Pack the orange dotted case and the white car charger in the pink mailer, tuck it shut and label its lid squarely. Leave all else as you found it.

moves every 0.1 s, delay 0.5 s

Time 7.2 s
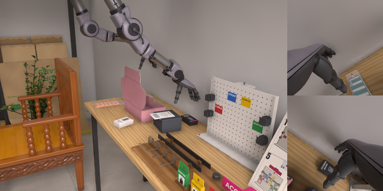C518 R554615584500600500589500546096t515488623i526605624m505606625r484606622l460602603e483518533 L504590688500600500411500454096t515512623i526395624m505394625r484394622l460398603e419523631

hold
R497498497502501499500t500503501i500497501m500496500r500496500l501497501 L496494497499501500500t500497501i500503501m500504500r500504500l501503501
R492496493505501497500t500507501i499493501m500493500r501493500l501495503 L490485492498504500500t500493501i499507501m500507500r501507500l501505503
R484493487508502496500t500510501i499490501m500490500r501490500l502493503 L482475486497506500500t500490501i499510501m500510500r501510500l502507503
R479487484511502495500t500511500i499490500m500489500r501490500l501494503 L476466481496508501500t500489500i499510500m500511500r501510500l501506503
R477481482512502494500t500505500i500496500m500495500r500495500l501495502 L473460479496509501500t500489500i499510500m500511500r501511500l501505502
R475477481512502494500t500504500i500496500m500495500r500496500l501496502 L473458478495510501500t500489500i499510500m500511500r501511500l501505502
R474474482512502494500t500505500m500498500 L472459478495510501500t500489500i499511500m500511500r501511500l502507502
R474473483511502494500t500510501i500495500m500497500r500498500 L473458478494510501500t500489500i499510500m500511500r501511500l502509502
R477475485509502495500t500501500i500499500m500499500 L476463480495509501500t500489500i499510500m500511500r501511500l502510501
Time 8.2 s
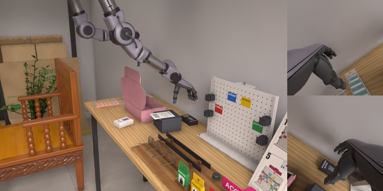C518 R551612581504600508590493544086t515496624i525596626m505598625r485598622l462596606e475522527 L499583684500600497409499459086t515503624i525404626m505402625r485402622l462404606e414525629

R481478488507501497500 L481470485496508501500t500490500i499511500m500511500r501511500l502511500
R488484493505501498500 L488482490497505500500t500492500i500505500m500505500r500505500l502511500
R495492497t500497500i500501500 L495492496t500498500i500504500m500504500r500504500l501504500
Lt500498500l501504500
Rt500499500 Lt500497499i500504499
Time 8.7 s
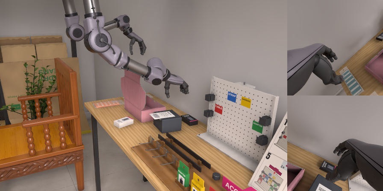C518 R538600573515595527589476538069t515507625i524590626m505591625r485592622l463591608e452527510 L486562672498599490403495475053t515487624i524420626m505419625r486419622l464415609e400528626

L500500500t500499500i500501500l500501500
R500500500 Ll500501500
R502497501500499499500 Li500499500
R504493501500499497500
R507489502501499495500
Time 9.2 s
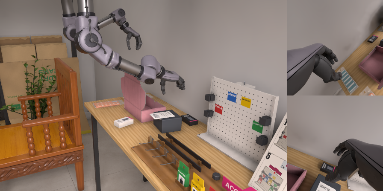C518 R534595570517593532589471535074t515502625i525591626m505591625r485592622l463591608e443527504 L481555669497599487402495481036t515479624i523428626m505428625r487428622l466426609e396528627

R509484502500499493500
R512479502500498492500
R514474501499498490500
R516470500499499488500
R517467499499499487500
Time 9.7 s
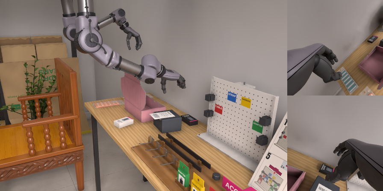C518 R535593571519593532588469536074t515502624i525591626m505591625r485592622l463591608e443527504 L481555669497599487402495481035t515478624i523429625m505429625r487428622l467428609e396528627

R519463497499500486500e497501503
R519461495498500485500e496501504
R518460493497501485500e496501503
R518458490495502484500e497500502
R518458487494504485500e497501502
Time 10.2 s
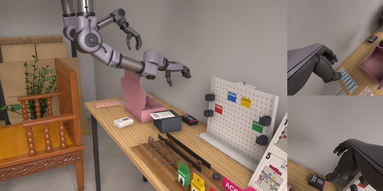C518 R543580571534588532580455539074t515502624i525591626m505591625r485592622l463591608e443527504 L481555669497599487402495481035t515478624i523429625m505429625r487428622l467428609e396528627

R516460485494505486500e497500502
R515461483493505487500e497500502
R513464481492505488500e497501502
R511466481491505490500e497501502
R508471481490504492500e497501502
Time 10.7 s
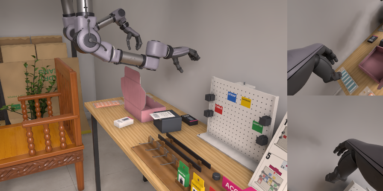C518 R553560567556578527566438541074t515502624i525591626m505591625r485592622l463591608e442527505 L481555669497599487402495481035t515478624i523429625m505429625r487428622l467428609e396528627

R506474483490503493500e497500502
R504478485489503495500e497501502
R503482486489502496500e498501502
R501488489488500498500e498500501
R500494489487499500500
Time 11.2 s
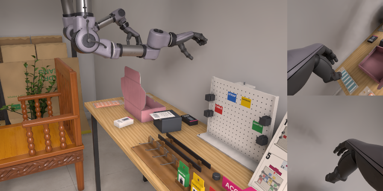C518 R561541557573567513556431545074t515502624i525591626m505591625r485592622l463591608e441527505 L481555669497599487402495481035t515478624i523429625m505429625r487428622l467428609e396528627

R500502490486498503500
R499511490484496507500
R498518491483493510500
R495521495483490511500
R492521498483487511500
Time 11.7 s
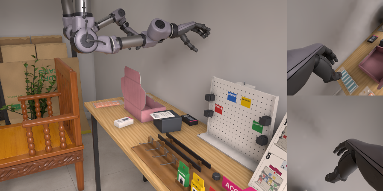C518 R562532549577563499553436556074t515502624i525591626m505591625r485592622l463591608e439527505 L481555669497599487402495481035t515478624i523429625m505429625r487428622l467428609e396528627

R489518502485485510500
R487516505487484509500
R486513507488483508500
R487510508490483506500
R488508507492484505500
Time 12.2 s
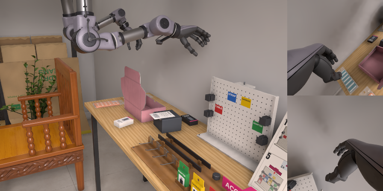C518 R561540545569572488552463577074t515502624i525591626m505591625r485592622l463591608e442526502 L481555669497599487402495481035t515478624i523429625m505429625r487428622l467428609e396528627

R489507506494487504500
R490504506496489503500
R492502505497491502500
R495501503498494501500
hold
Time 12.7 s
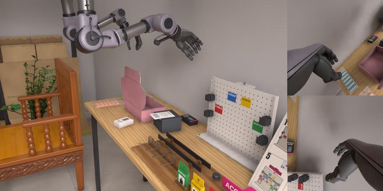C518 R554547548562578491529488595074t515502624i525591626m505591625r485592622l463591608e445525498 L481555669497599487402495481035t515478624i523429625m505429625r487428622l467428609e396528627

R500501500
hold
hold
hold
B496500505
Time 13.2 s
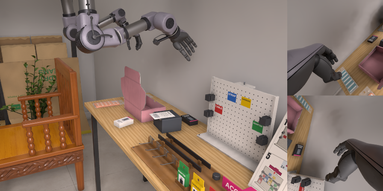C518 R550549550560580495514495599074t515502624i525591626m505591625r485592622l463591608e447525496 L481555669497599487402495481035t515478624i523429625m505429625r487428622l467428609e396528627

B484498516
B469496532
B455493547
B444491559
B440491563
B440491563
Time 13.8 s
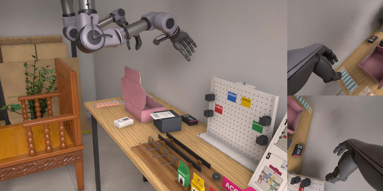C518 R549549551561580496514495599074t515502624i525591626m505591625r485592622l463591608e447525496 L480555669497599487402495480035t515478624i523429625m505429625r487428622l467428609e395528627

B446491557
B454493549
B468495534
B483498518
hold
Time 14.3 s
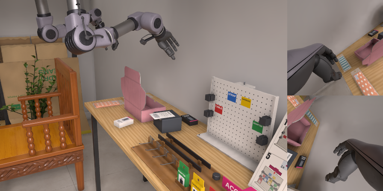C518 R529549561560580507496495600074t515502624i525591626m505591625r485592622l463591608e440525489 L439556664500599486407494463035t515478624i523429625m505429625r487428622l467428609e367528609

hold
hold
hold
hold
hold
